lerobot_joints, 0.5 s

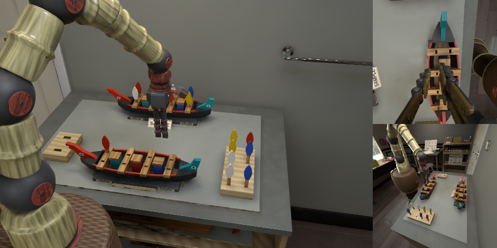R joints 24 6 33 97 1 45 -113, 504 -207 226, -1 1 -100, -100 2 1, 20. Torso joints 318. Base. Camera -440 -461 966, 79 14 -59, 16 -99 -1
{"j1.pos": 24.0, "j2.pos": 6.3, "j3.pos": 32.8, "j4.pos": 96.7, "j5.pos": 0.6, "j6.pos": 44.8, "j7.pos": -113.4, "grip.pos": 15, "t1.pos": 317.7, "forward.pos": 0.0, "left.pos": 0.0, "turn_left.pos": 0.0}

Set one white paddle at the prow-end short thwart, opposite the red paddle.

{"j1.pos": 34.8, "j2.pos": 14.7, "j3.pos": 30.4, "j4.pos": 87.4, "j5.pos": -0.3, "j6.pos": 47.8, "j7.pos": -123.7, "grip.pos": 15, "t1.pos": 317.7, "forward.pos": 0.0, "left.pos": 0.0, "turn_left.pos": 0.0}
